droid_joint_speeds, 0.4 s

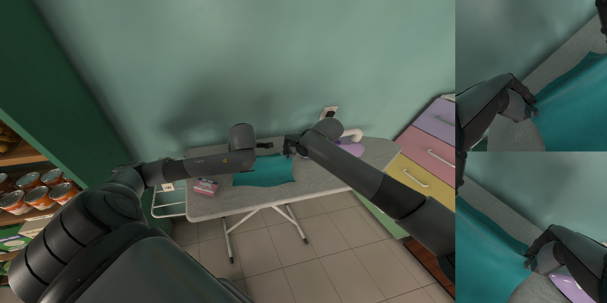R joints 69 28 -66 83 56 -57 30, 655 83 946, 0 0 -100, 76 65 0, 0, tips 16 36 124, 24 51 125, 6 51 125, -13 47 121. L joints 23 53 -34 129 22 -106 88, 516 248 946, 0 0 -100, -77 -64 1, 0, tips 17 -39 124, 24 -54 125, 6 -52 125, -13 -47 121. Torso joints 649. Camera 119 45 1408, 61 40 -69, 55 -84 0

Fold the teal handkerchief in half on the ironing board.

[0.22, -0.05, 0.12, -0.12, -0.02, -0.30, 0.32, 0.99, 0.000, 0.000, 0.000, 0.000, 0.000, 0.000, 0.000, 0.000, 0.000, 0.000, 0.000, 0.000, 0.33, 0.07, 0.26, -0.28, 0.39, 0.19, -0.57, 1.00, 0.000, 0.000, 0.000, 0.000, 0.000, 0.000, 0.000, 0.000, 0.000, 0.000, 0.000, 0.000, -0.001]
